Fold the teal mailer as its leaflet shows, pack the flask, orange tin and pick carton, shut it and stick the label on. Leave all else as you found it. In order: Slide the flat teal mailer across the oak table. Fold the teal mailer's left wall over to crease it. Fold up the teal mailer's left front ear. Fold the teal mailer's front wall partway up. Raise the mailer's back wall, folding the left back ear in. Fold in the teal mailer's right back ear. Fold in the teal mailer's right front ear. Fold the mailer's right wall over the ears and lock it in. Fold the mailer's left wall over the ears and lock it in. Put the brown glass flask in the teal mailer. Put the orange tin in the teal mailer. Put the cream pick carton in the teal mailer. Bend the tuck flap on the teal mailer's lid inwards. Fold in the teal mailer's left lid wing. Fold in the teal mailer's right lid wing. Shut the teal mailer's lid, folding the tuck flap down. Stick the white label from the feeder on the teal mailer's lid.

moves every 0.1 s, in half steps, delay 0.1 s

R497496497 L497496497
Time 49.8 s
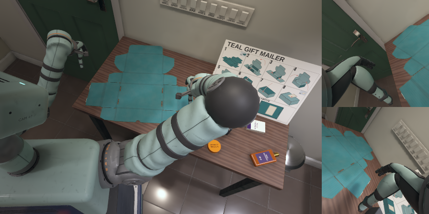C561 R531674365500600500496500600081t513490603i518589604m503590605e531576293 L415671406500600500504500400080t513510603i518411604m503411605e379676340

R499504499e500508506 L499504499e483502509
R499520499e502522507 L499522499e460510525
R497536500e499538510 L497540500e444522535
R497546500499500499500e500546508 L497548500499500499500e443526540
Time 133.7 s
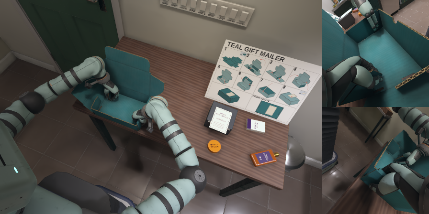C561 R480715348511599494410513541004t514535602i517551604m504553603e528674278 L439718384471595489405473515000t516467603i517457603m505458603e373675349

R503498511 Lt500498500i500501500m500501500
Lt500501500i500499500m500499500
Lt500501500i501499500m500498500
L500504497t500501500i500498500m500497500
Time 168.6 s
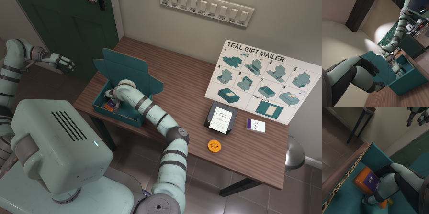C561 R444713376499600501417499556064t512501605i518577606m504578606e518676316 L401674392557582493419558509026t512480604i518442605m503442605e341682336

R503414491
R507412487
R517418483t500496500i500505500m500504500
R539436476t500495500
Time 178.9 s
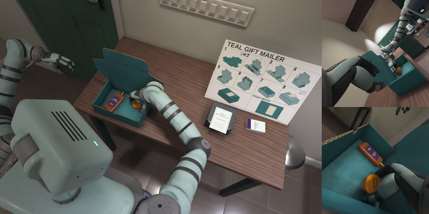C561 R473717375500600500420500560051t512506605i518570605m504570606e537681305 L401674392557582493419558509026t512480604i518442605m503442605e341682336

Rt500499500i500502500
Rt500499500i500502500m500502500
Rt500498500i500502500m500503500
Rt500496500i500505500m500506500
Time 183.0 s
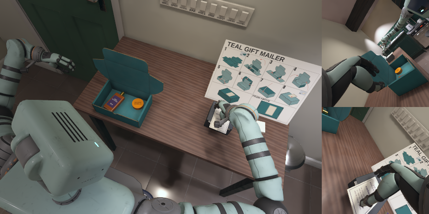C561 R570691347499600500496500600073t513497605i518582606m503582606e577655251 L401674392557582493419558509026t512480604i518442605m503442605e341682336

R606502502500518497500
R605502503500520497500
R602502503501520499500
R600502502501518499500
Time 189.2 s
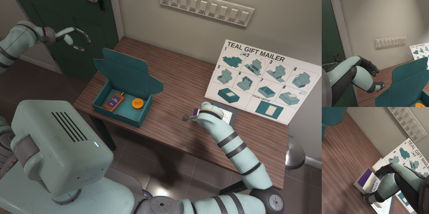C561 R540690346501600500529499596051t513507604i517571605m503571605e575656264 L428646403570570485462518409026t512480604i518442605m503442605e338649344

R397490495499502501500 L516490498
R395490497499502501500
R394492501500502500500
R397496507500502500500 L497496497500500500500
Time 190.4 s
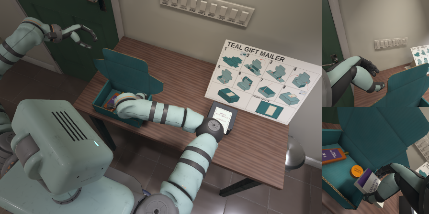C561 R473692358501600500535500594051t513507604i517571605m503571605e534653316 L432645403570570485463517409026t512480604i518442605m503442605e340649345

R410504528501502501500e410506533
R447502515
R483498503
hold
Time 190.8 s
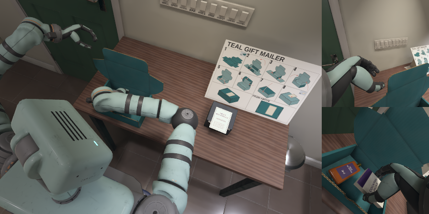C561 R458693363502600500537500593051t513507604i517571605m503571605e521653321 L431645403570570485463517409026t512480604i518442605m503442605e340649345

hold
hold
hold
R504520504500502503500t499507500i501495500
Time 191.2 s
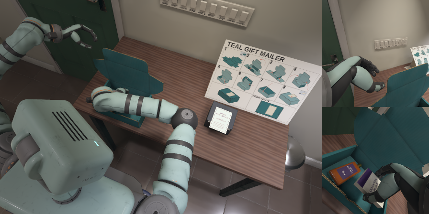C561 R458693363501600500537500593051t513507604i517571605m503571605e521653321 L432645403570570485463517409026t512480604i518442605m503442605e340649345

R509546508
R507562504
R503568500
R501564499
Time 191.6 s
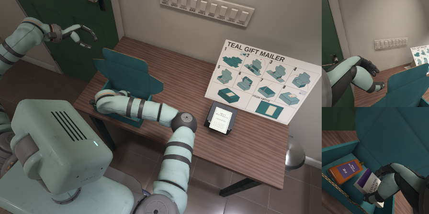C561 R459704365500600500537500593051t512507605i518570605m503571605e522663319 L432645403570570485463517409026t512480604i518442605m503442605e340649345

R501556499
R501544496501500501500
R501530496t501506500i499497500
R501514499t500502500i500499500m500499500
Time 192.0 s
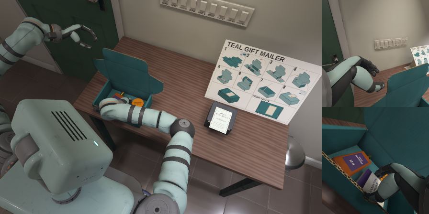C561 R459715365500600500538500593051t512507605i518570605m503571605e521668317 L432645403570570485463517409026t512480604i518442605m503442605e340649345

Rt500499500i500501500m500501500
R501496496t500499500m500502500
Rt500498500i500502500m500502500
Rt500498500i500503500m500503500
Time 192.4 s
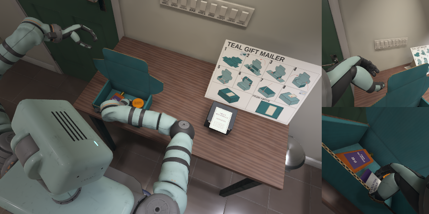C561 R459718365499600500537500593054t512506605i518572605m503573605e521670317 L432645403570570485463517409026t512480604i518442605m503442605e340649345

Rt500495500i500506500m500505500
Rt500496500i500504500m500504500
Rt501498500
hold
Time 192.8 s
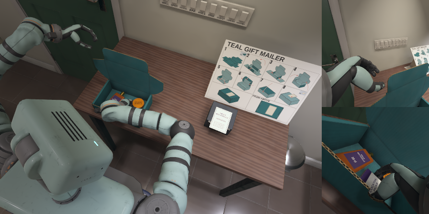C561 R459718365499600500537500593062t512502605i518577605m503577605e521670317 L432645403570570485463517409026t512480604i518442605m503442605e340649345

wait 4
R503496497
hold
hold
R501498496
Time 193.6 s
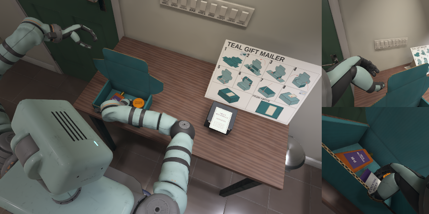C561 R459718365499600500538500593063t513502605i518577605m503577605e522670317 L432645403570570485463517409026t512480604i518442605m503442605e340649345

hold
L506498494t500498500i500502500m500502500
R500502497 L527504487t501494499i500503499
R500508497 L548512479t500498500i500501500
R501512499 L553514476t501494499i500503500m500502500
R501514499 L548516479t501488497i499508499m500504499
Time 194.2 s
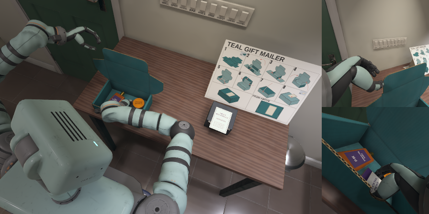C561 R459718365499600501538500593063t513501605i518577605m503577605e521670317 L439647400570570485463517409020t513477604i518443605m503443605e343650348

R503516497 L536518485t500498500i500502500m500504500
L524520492m500501500
Ri499500500 L514512497t500493498i500506498m500504499
Rm500500502 L507504498t502478491i499515495m501508497
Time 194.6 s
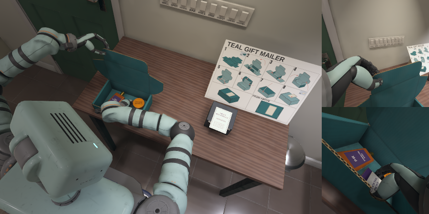C561 R459718365499600501537500593063t513501604i518577605m503577604e521671317 L445651397570570485463518409012t513472603i518447605m503447605e345652350

Ri499501500 Lt499503501i500499501m500501500
Rm501501502 L501498499503500500500t499510503i500493502m500502501
L501498496514500494500m500501502
L500498492527500489500m500503501
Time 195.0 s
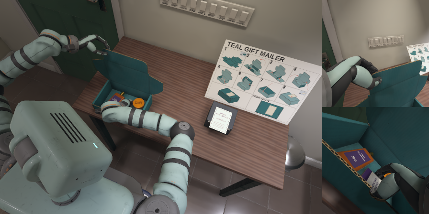C561 R460718365499600501538499593064t513501604i517578605m504577605e521671317 L446652397571569487463520409009t513471603i517447605m504451605e344654349

L497498492532500487500m500504500e483538481
Rm500502502 L497498492532500487500m500505500e491544483
R500516497 L500500492532500487500m500505500e491546483
Rt499502500 L500500492532500487500t501490498i500505499m500502499
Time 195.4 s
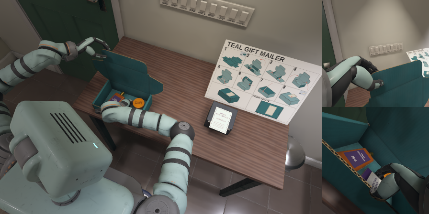C561 R460718365500600501538499593064t513501604i517578605m504577605e521671317 L445652396577564503467544417011t513474604i517446605m504455605e341662345

L498502490532500487500t502478492i500514495m500505496
Rm500502502 L498502487534500488500t504468484i499521491m501509494
Rm500503502 L497506483534500488500t503477488i499515493m501508495
Rt500502501 L494506480534500485500t502479489m500508495
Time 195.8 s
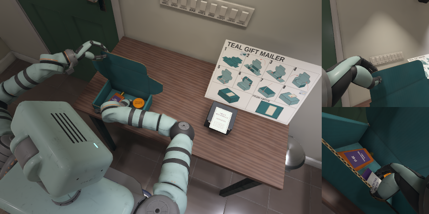C561 R459718365500600501538499593064t513501604i517578605m503577605e521671317 L445652394583553518472566431000t514465602i514452603m505457604e341675340

L494508480534500485500t502477487i503515493m499509494
Rt500502501m501503502 L495510482532500487500
L495514482532500487500t501476486i500519491m501511494
Rt500502500 L498518479534500488500t498476487m501509496
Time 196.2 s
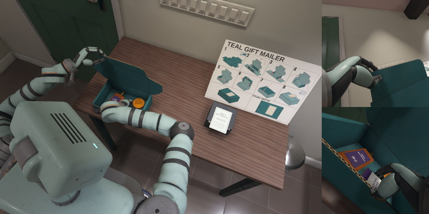C561 R459718365500600501538499593063t512501605i517578605m503577605e521671317 L442654390588538529480584449000t519464602i522451604m503459603e342688332

L501522482534500488500
Rm501503502 L501528484532502487500
L503534489532502487500t495479488m498511494
L505540491534500488500
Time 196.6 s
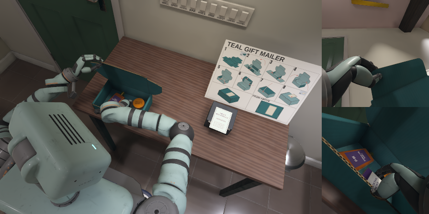C561 R459718364500600501538499593063t512502605i517578605m503578606e521671317 L440657386591521537489596473000t520461601i520450604m507457605e343696325

L506546497532500487500t494482490i497521490m498514492
L504548501531500488500t496483490m502515490
Rt500501500 L506552506529500489500
Rt500501500m501503501 L507550510525500491500t498480488i499517491m501518489
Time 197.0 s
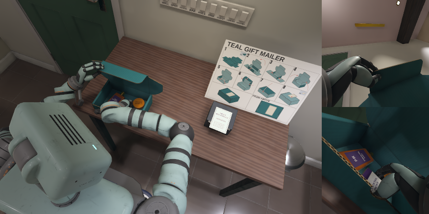C561 R459718365500600502538498593063t513502605i517578605m503577606e521671317 L440664384592504540498600495000t515462601i518452604m503454606e346701322

L507534510514500494500
Rt500501500 L506516506503502500500t500476487i500513494
Rt500501500 L501492501487506507500
L500472500473512511500t501481491i499509496m500515492
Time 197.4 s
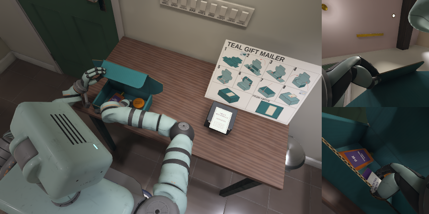C561 R459718365500600502538499593063t513501604i517578605m503577605e521671317 L441670385592494539503600507000t512465602i520457602m504453606e348703323

L497460503468514511500t500493497i495502499m500505498
L492456509469514512500t499500500i495498500m500498501
L472462518476510510500t499501500i498499500m500497501
L450470527483506506500t499502499i499499499m500496500
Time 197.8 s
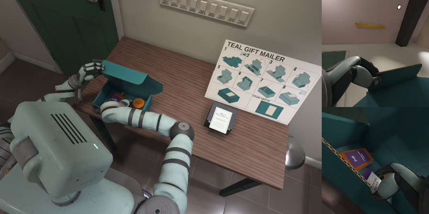C561 R460718365500600502538499593064t513501604i517578605m504577605e521671317 L440663385595508530496599488000t513466603i518454603m504454606e342695326

L441480535492508506500t500502499i499499499m500496500
Rm501504501 L449488539499512507500t500504502i501495502m499506499
L471492539504518510500t501498501i501498502m499506498
Rm501504501 L492494537507524515500t502484495i500508498m500509496
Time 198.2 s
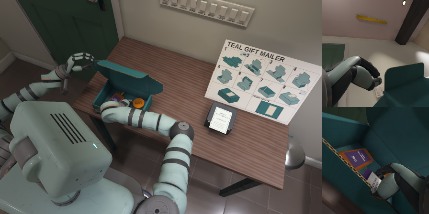C561 R459718365500600501538499593064t513501604i517578605m503577605e521671317 L428659393596516521488598483005t512470603i517450604m504453606e333675331

L502494538509526520500t500498501i500502501m500503500
L504494537508528521500t500500502i500501501m500501501
Rt500502501 L505496535508528521500i501501501
Rm501505502 L505496535508528521500t500498501i501505500
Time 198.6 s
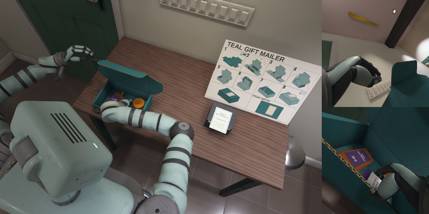C561 R459718365500600501538499593064t513501604i517578605m503577605e521671317 L428659399596526505474596492000t513465604i517452605m503458605e337665340

L507494537508530521500i500505500
L508496535507530518500t500495498i500504499m500502499
L508502532507526518500t501484494i499509496m500505497
L508512527506522520500t501490496i499505497m500503498
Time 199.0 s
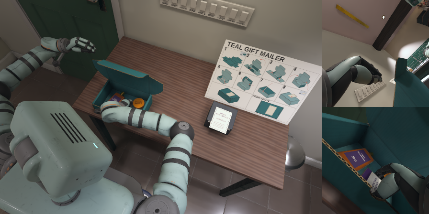C561 R459718365500600501538499593063t513501605i517578605m503577605e521671317 L428659407589542483459591507000t513464605i518456605m503458605e353659355

Rt499500500i500499500m501503501 L505536515505516518500t501496499i499502499m500501500
Rt500504500i500496500m500499500 L503562506505510515500
Rt500509500i500493500m500497500 L501582496505504513500
Rt500511500i500493500m500496500 L503588491503502511500i500503499
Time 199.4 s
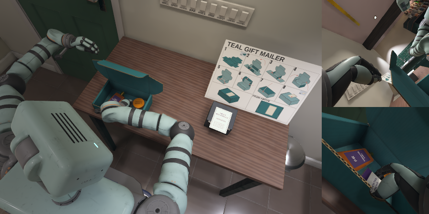C561 R459718365500600501538499593062t513501605i517575605m503577605e521671317 L429670410581553476449585515000t512463604i517455605m503458605e361661358

R501516496t500510501i500497501m500497501 L501554493503500508500
Rt500507501i500499501m500498501 L501518496t500497498i500502499
Rt500506500m500499500
Rt500503500i501501500m500499500
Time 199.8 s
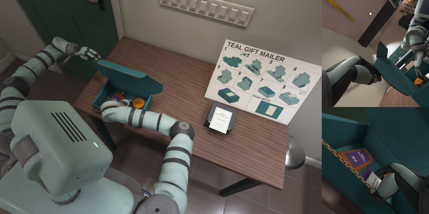C561 R459718365499600501538499593060t513502605i517574606m503577605e521671317 L429680409578557477445582517000t512463604i518455605m503458605e361664358

Lt500496499
Rt500502500
Rt500501500m500500501 L504498501t501495499i500503499
Ri500502500
L503498500t501496499
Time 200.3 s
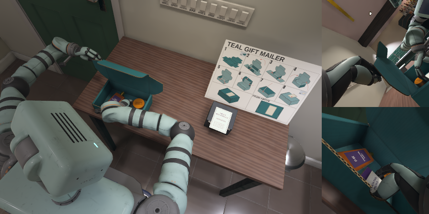C561 R459718365499600501538499593061t513502604i517574606m503577605e521671317 L429680409578558477445582517000t512463604i518455605m503459605e361664358

Rt500501500
Li500502499
hold
L497502489
L488508472
Rt500500501 L483510457500500506500
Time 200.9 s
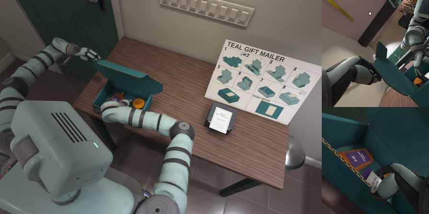C561 R459718365499600501537499593061t513502604i517574606m503577605e521671317 L428681407578558477445582517000t513462604i518455605m503459605e358664356

L488510449503500511500
L499510449505500515500i499503499
L510512449505502521500
L520516453506502525500i500502500
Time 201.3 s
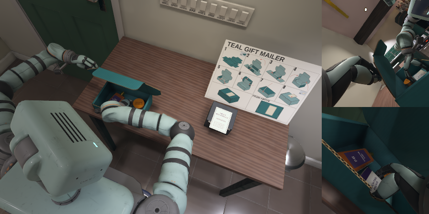C561 R459718365499600501538500593061t512502605i517574606m503576605e522671317 L427684396571567479436574519000t512463604i517456605m503459605e347660350

Rt500502500i501501500 L529520458508502527500
Rt500503500i501500500m501500501 L526526467509502525500t500498499i501500500m500500499
Rt501504500 L515540476508506524500t500503500i501495501m500496500
Rt502503500 L509558481503508520500t500508499i501491501m500491500
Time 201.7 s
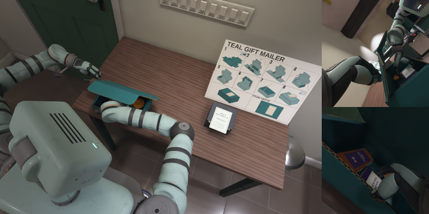C561 R459718364499600501538499593061t511502605i518575606m503577605e522671317 L430689390557580483424560524000t512464604i518456605m503458605e345656349

Rt502502500i500501500 L503562491502508516500t501511500i501491501m500491500
Rt502502500 L497556497503506511500t502515501i500493500m500493500
Rt502502500 L499552499t502521505
L500560497t503526507
